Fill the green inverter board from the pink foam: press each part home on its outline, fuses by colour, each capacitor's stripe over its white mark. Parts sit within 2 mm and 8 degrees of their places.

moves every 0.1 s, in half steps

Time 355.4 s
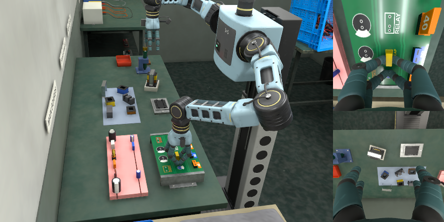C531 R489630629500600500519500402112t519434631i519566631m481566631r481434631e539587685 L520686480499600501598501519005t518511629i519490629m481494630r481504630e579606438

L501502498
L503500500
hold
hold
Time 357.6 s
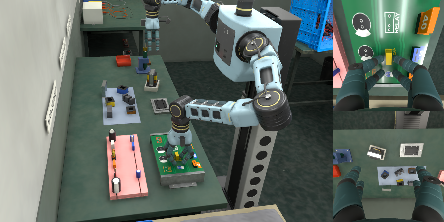C531 R489630629501600500519500402112t519434631i519566631m481566631r481434631e539587685 L520685480500600500598500519020t518518631i519482631m481483631r481517631e579605438

Lr500501501
L500498500t500502500i500498500m500498501r500502501
L500488500
L498476503
L483464510m500499500r500501500
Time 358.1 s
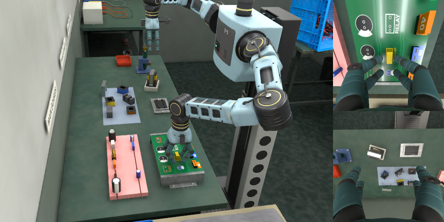C531 R489630629501600500519500402112t519434631i519566631m481566631r481434631e539587685 L519683480500600500598500519023t518519631i519481631m481481631r481519631e579605438

L460456520
L426458535
L400466547
L384476556e385534544
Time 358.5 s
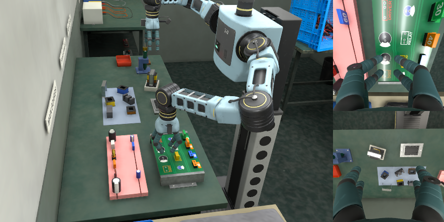C531 R489630629500600500519500402112t519434631i519566631m481566631r481434631e539587685 L505676486500600500598499519023t518519631i519480631m481481631r481519631e569608441

L377484558
L385492557
L397500551
L417504541
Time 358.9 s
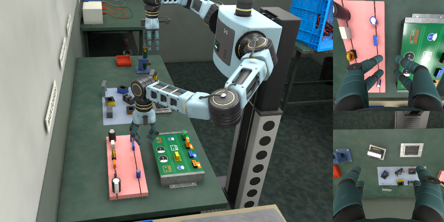C531 R489630629500600500519500402112t519434631i519566631m481566631r481434631e539587685 L485675496501600500598499519023t518519631i519480631m481481631r481520631e550613451

L434508531
L457510521
L473510512
L488508506
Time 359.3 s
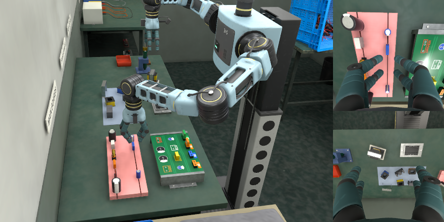C531 R489630629500600500519500402112t519434631i519566631m481566631r481434631e539587685 L477677500501600500598499519023t518519631i519480631m481481631r481520631e542615458

hold
hold
hold
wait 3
L501506498
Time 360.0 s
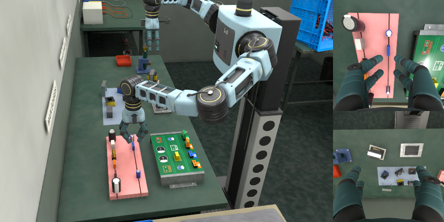C531 R489630629501600500519500402112t519434631i519566631m481566631r481434631e539587685 L477677500500600500598500519023t518519631i519480631m481481631r481520631e541615458

L501514498500502500500
L500528500
L502538501500504500500
L502544501
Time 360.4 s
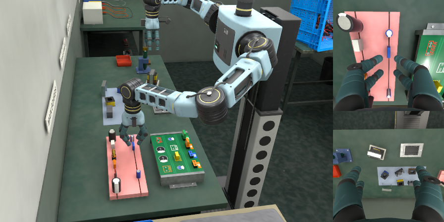C531 R489630629501600500519500402112t519434631i519566631m481566631r481434631e539587685 L477682500500600500598500518023t518519631i519480631m481481631r481520631e541616459

L503544500
L502536501
L503526500
L501514498
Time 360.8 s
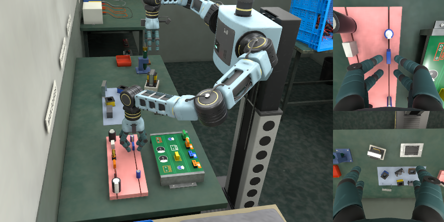C531 R489630629501600500519500402112t519434631i519566631m481566631r481434631e539587685 L477688500501600500599499517023t518519631i519480631m481481631r481520631e541619461

L501506498
hold
hold
hold
L503502500t500495500i500505500m500505500r500494500
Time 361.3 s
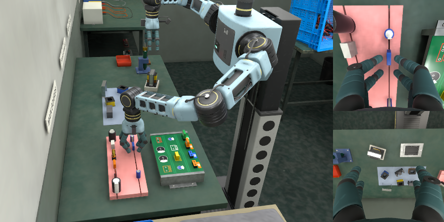C531 R489630629501600500519500402112t519434631i519566631m481566631r481434631e539587685 L477689500500600500599500517023t518519631i519480631m481481631r481519631e541619461

L503506500
L503506500t500495500i500505500m500505500r500494500
L501504498t500495500i500505500m500505500r500494500
Lt500495500i500505500m500505500r500494500
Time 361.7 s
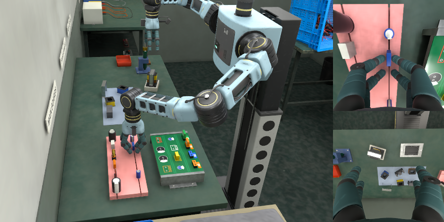C531 R489630629501600500519500402112t519434631i519566631m481566631r481434631e539587685 L477690500500600500599500517010t518513631i519486631m481487631r481512631e541619461

Lt500495500i500505500m500505500r500494500
L503500500t500495500i500505500m500505500r500494500
Lt501500500i500500499m500505500r500494500
Lm500505500
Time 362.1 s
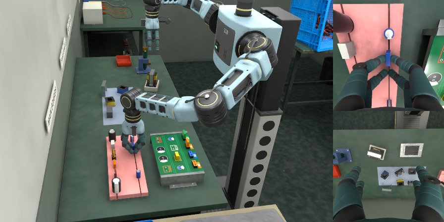C531 R489630629500600500519500402112t519434631i519566631m481566631r481434631e539587685 L477691500500600500599500517007t519511632i519488631m481492631r481506632e541620461

Lt500494498i500508497m500505498r500494497
L503496500t500486494i500519492m500516491r500484490
L503488500t500480490i500528486m500525484r500474483
L501478498t500479488i500530482m500527481r500473481
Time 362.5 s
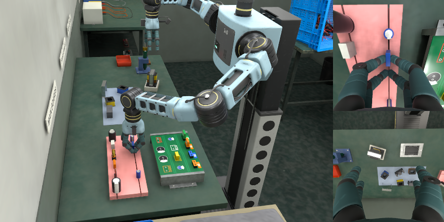C531 R489631629501600500519500402112t519434631i519566631m481566631r481434631e539587685 L477690500500600500599500517003t519509631i519490631m481494630r481504630e541619461

L501468498t500480489m500526483
L501466498
L503470500
L503480500r500474482
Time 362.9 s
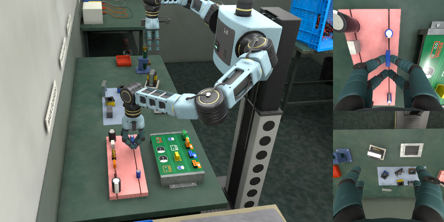C531 R489630629501600500519500402112t519434631i519566631m481566631r481434631e539587685 L477684500500600500599500517003t519508631i519490631m481494630r481504630e541617460

hold
hold
hold
L512492497
L528484493
